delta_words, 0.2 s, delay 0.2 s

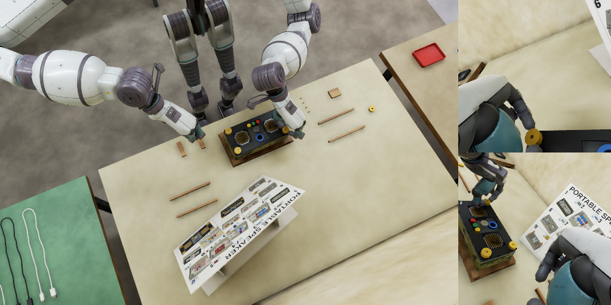R -153 992 395, 0 100 0, 85 0 -53, 15, tips 24 34 133, 26 83 135, 9 55 92. L 197 1111 449, 2 100 -2, -81 3 59, 13, tips 24 -35 133, 27 -81 135, 8 -55 90. Base. Camera 1185, -1 95 31, 100 1 0

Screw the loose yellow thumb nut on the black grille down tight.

R right 0 close 1t500500500i501500500m500500500 L right 0 close 13t498493499i502508499m500500499 B500500500
